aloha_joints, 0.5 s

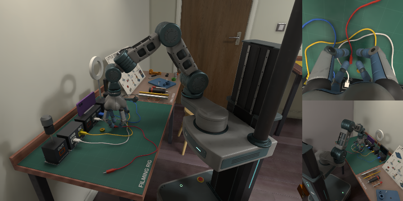R joints 86 -81 26 104 1 50 -28, 464 -200 840, 1 -1 -100, 92 39 1, 36, tips 0 -27 157, 27 0 158, 0 27 157, -27 0 157. Torso joints 522. Base. Camera 551 588 1361, -29 -84 -46, -95 32 0
[1.498, -1.419, 0.448, 1.807, 0.012, 0.874, -0.487, 0.22, 0.000, -0.027, 0.157, 0.027, 0.000, 0.158, 0.000, 0.027, 0.157, -0.027, 0.000, 0.157, 0.522, 0.000, 0.000, 0.000]

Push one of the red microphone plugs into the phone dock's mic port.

[1.502, -1.414, 0.461, 1.819, 0.013, 0.849, -0.431, 0.22, 0.000, -0.027, 0.158, 0.027, 0.000, 0.158, 0.000, 0.027, 0.157, -0.028, 0.000, 0.157, 0.522, 0.000, 0.000, 0.000]
